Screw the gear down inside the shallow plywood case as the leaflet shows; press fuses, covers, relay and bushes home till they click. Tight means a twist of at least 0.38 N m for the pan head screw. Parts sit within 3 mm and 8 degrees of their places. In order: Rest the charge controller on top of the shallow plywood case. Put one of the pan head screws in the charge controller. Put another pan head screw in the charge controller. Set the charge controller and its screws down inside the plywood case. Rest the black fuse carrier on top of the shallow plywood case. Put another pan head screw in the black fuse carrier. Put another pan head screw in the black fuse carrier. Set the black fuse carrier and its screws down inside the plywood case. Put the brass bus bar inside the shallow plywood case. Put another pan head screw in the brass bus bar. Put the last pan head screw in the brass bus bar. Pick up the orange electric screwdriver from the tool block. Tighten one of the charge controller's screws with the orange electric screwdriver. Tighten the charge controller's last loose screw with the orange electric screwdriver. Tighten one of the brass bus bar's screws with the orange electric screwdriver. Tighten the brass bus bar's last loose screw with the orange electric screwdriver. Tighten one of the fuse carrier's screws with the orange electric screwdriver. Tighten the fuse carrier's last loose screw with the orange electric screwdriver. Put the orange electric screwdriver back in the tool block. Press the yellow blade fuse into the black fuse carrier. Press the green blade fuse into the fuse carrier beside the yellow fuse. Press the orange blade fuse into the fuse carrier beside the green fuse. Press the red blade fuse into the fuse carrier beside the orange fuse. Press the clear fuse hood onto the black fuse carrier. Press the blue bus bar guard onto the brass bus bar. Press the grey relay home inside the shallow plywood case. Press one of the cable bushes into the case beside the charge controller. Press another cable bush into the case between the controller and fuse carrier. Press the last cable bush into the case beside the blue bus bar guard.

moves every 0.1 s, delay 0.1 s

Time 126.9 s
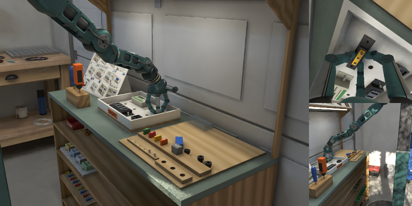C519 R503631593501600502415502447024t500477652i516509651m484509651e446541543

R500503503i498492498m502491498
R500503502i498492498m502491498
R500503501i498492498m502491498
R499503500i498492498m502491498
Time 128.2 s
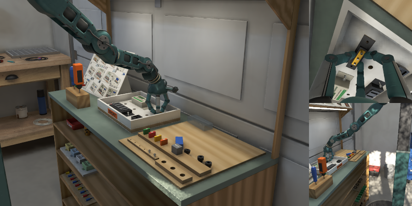C519 R503631593501600502415502447025t500476653i517510651m483510651e446542542

Rt500499500i502501500m498501500
Rt500499500i502501500m498501500
Rt500498500i503502500m498501500
Rm498501500
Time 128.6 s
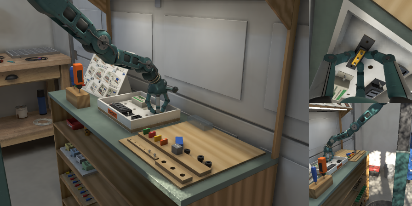C519 R503631593501600502415502447030t500474652i519511651m481511651e446542542

R500500500t500498500
R501492500
R501481500t500501500i503502502m497502502
R499475490500503500500t500506500i498499502m503499502
R497475475500506500500i499499501m501499501
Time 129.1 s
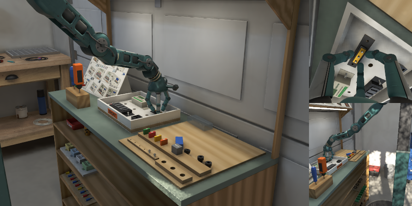C519 R504625593501600503415502447034t500473653i521512652m479512652e442548538

R495480461500508500500t500505498i495497498m505497498
R495487451499510500500t500503500i497498500m503498500
R495494445499512501500t500504501i497498501m503498501
R495499444499513501500t500503501i498499501m502499501
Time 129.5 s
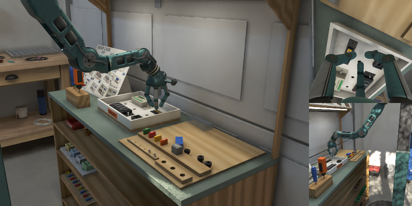C519 R502618575502600502409503459024t500480652i518510652m483510652e432559524

R495502443499512501500t500501499i498499499m502499499
R496503443499512500500t500506497i492495496m508495496
R496503444499512500500t500502499i498499499m502499499
R495504444499512501500t500505499i495497498m505497498
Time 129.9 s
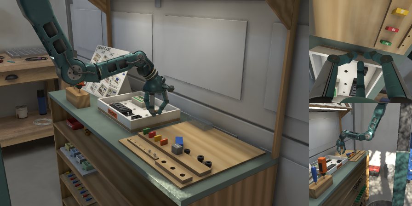C519 R500618551502600502403502476013t500485651i513507650m488507651e423565512

R495505444499512501500t500507497i492496496m508495496
R495507445499513500500t500508497i490494495m510494495
R495508445498513500500t500495502i505503503m495503503
R495508445498512501500
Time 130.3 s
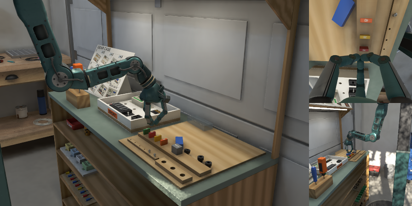C519 R498621527501600501400501495000t500491649i507504648m493504648e416567504

R496508448499511501500t500493503
R496509453499510500500
R497509461499508500500
R498508472499506500500
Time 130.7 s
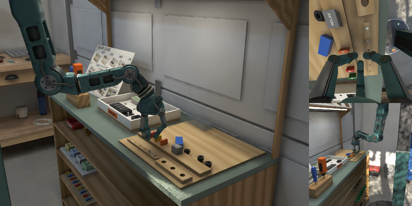C519 R496624505500600500401500511017t500483652i514508652m486508652e412568500

R499506483499504500500
R499503493
hold
hold
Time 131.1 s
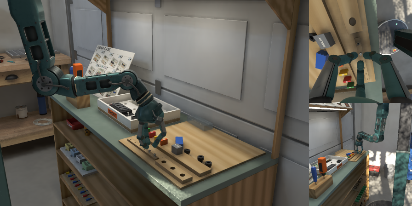C519 R495626499500600500401500516017t500483652i515508652m486508652e412568500

hold
R500500500
R500504500
R500512501
